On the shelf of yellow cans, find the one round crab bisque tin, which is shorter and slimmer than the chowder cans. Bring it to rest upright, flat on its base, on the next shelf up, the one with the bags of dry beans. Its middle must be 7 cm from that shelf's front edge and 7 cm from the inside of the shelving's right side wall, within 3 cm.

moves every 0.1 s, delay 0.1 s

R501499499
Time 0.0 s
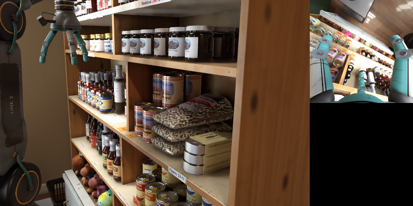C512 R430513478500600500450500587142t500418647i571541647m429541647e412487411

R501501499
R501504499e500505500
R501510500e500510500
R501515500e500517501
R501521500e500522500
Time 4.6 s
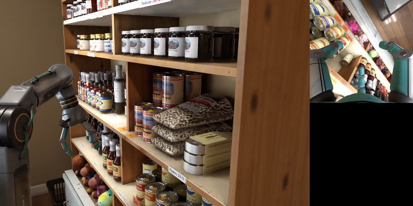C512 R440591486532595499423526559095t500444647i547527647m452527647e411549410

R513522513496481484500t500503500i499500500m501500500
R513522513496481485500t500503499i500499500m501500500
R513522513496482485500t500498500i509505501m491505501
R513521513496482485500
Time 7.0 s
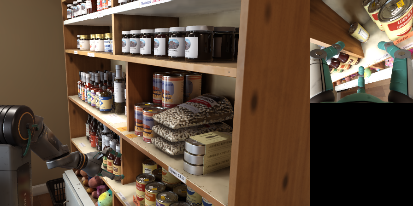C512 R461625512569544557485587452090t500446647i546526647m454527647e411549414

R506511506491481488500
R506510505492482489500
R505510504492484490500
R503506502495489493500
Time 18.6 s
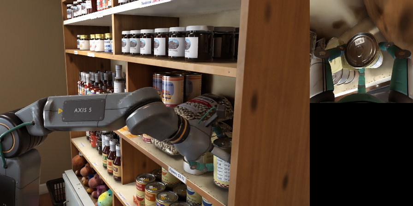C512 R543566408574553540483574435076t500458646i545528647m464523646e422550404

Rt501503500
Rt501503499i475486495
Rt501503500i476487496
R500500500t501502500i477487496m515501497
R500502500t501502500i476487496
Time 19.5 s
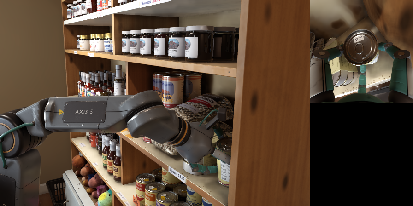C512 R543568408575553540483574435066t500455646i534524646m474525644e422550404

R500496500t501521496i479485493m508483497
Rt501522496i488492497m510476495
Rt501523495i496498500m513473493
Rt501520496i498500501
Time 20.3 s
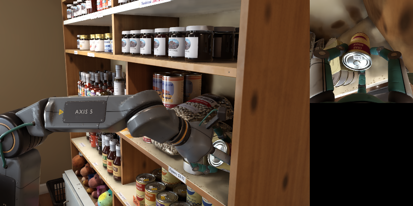C512 R543567408575553540483574435062t500457646i528520646m466520646e422550404

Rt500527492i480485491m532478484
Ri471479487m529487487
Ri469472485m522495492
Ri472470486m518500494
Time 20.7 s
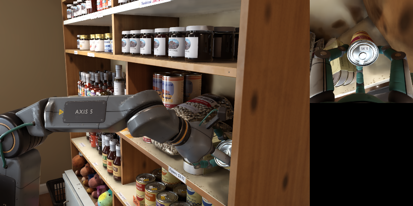C512 R543567408575553540483574435057t500460646i534528647m476508642e422550404

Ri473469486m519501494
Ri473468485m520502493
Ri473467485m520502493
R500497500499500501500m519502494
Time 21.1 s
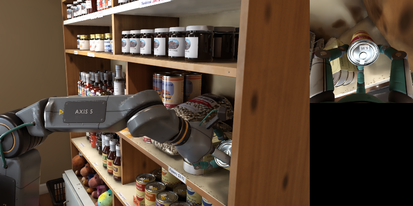C512 R543567408575553540483574435057t500460646i537526647m478511642e422550404

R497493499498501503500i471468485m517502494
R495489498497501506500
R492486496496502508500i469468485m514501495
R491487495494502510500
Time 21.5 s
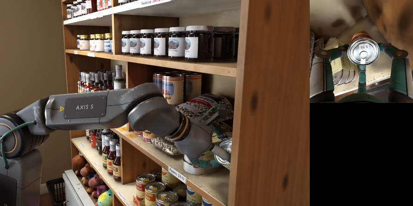C512 R542565407572557538479571433058t500461646i541525647m482515642e423550404

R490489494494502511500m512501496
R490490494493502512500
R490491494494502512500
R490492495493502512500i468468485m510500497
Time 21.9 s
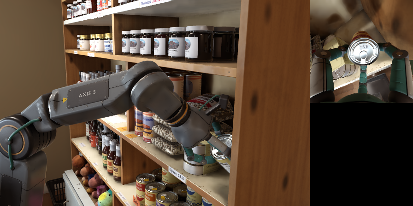C512 R539562405565569532469563429058t500461646i541524647m483518642e427550403

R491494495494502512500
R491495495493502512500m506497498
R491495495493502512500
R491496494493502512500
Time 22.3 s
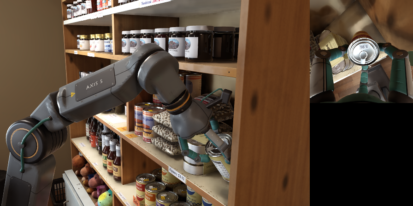C512 R535561403555579525459552425059t500461646i540524647m485521642e434552402

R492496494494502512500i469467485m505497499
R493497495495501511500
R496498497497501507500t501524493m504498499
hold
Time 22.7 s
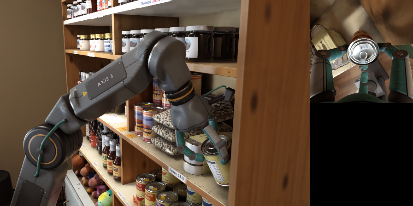C512 R532560401545587518451541423059t500460646i540524647m485521643e444555401

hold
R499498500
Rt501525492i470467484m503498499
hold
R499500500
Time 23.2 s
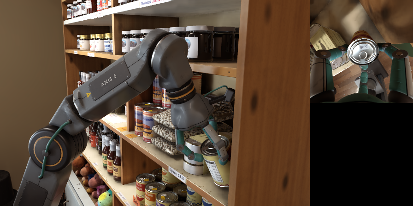C512 R532560401543588518450540423059t500460646i540524647m484520643e447556401

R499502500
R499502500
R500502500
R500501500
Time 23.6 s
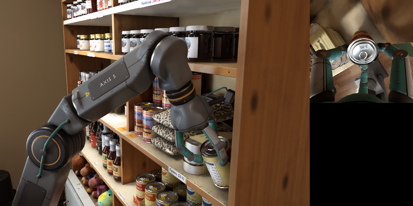C512 R532561401543588518450540423059t500460646i540524647m484520643e445555401

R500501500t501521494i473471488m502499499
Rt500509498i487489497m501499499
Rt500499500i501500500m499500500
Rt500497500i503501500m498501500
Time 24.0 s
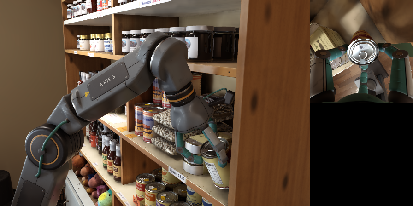C512 R532562401544588518450540423061t500459646i540525647m483520643e445555401

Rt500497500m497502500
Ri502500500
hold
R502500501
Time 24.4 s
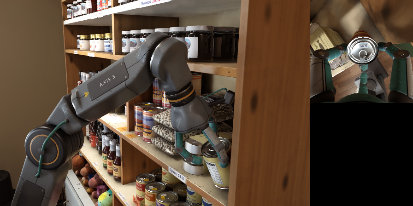C512 R532562401544588518450540423067t500455646i543526647m481522643e444555401

R504500501500500499500i498499500
R508501502500500498500t500501500
R510501502500501497500
R511502503501501496500i498499500
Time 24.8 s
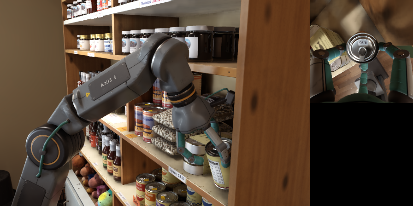C512 R534562402545588518451541423067t500455646i543525647m480522643e445555401

R512502503501501496500t500500499i499500500m499501500
R511502504501501495500
R511503504501501495500
R510504504501501496500
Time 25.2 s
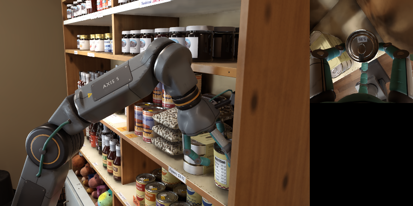C512 R538563403549585518452544424068t500454646i542525647m480523643e444555402

R509504504501501496500t500501500i498498500
R508504504500501496500t500501501i497498500
R507505504500501496500t500499501i498498500m496501501
R506505503500501496500t500499501m485503503
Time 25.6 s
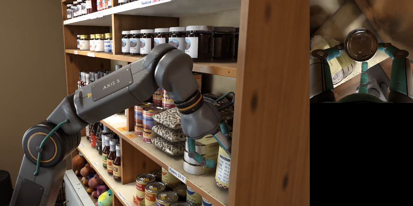C512 R541564404553583518453546425068t500453646i541525647m479523643e443554403

R506505503501501497500i499498500m484501503
R504503502m487500501
Ri499498500m493499501
Ri499498499m496499500
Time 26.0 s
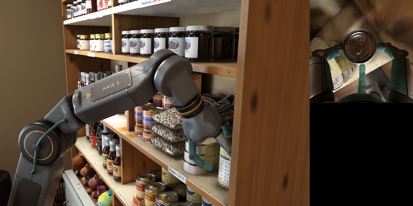C512 R543566405556581518454548426077t500451647i541524647m463524646e440554403

hold
hold
Rt500492500i508503500m491505500
Rt500490499i509504500
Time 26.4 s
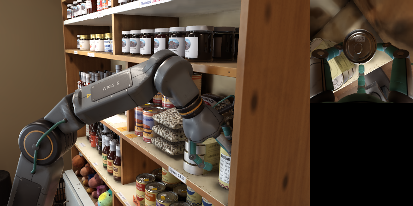C512 R543566405556581518454548426079t500451647i541524646m460523646e440554403

Rt500490499i508504500
Rt500498500i503502500
R499498500501500498500t500502500i500501500
R496494500502500495500
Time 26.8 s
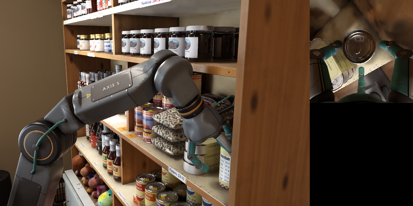C512 R543566405556581518454548426098t500441646i549528646m452528646e440554403

R492490499503501491500
R488487498504501488500
R485484495504501487500
R480482493504500488500
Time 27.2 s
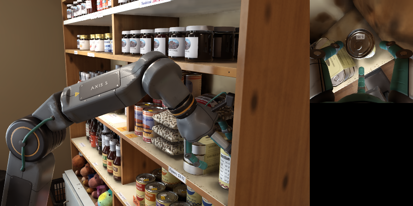C512 R540563405563574521458555428096t500443646i549528646m452528646e433552404

R474482490503500490500
R465483486503500492500
R458485483502500493500
R452489481501500495500
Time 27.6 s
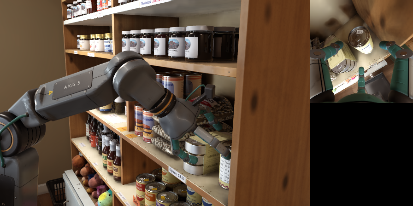C512 R530556401572565524466563430096t500443646i549528646m452528646e417549406

R452492482501500497500
R459495484
R470497488
R483499493
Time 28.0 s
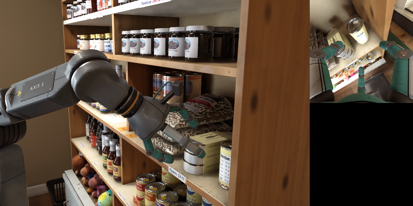C512 R517554395574563524468565431096t500443646i549528646m452528646e407549409

hold
hold
hold
hold
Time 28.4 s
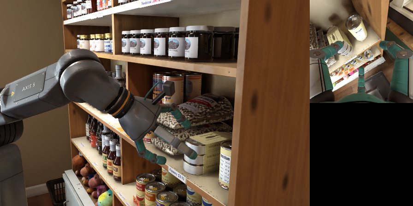C512 R514554394574563524468565431096t500443646i549528646m452528646e405549411

hold
hold
hold
hold
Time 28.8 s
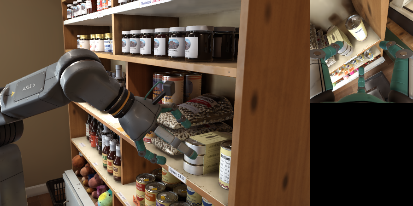C512 R514554394574563524468565431096t500443646i549528646m452528646e405549410

hold
hold
hold
hold
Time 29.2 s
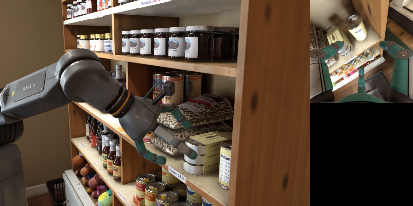C512 R514554394574563524468565431096t500443646i549528646m452528646e405549410

done
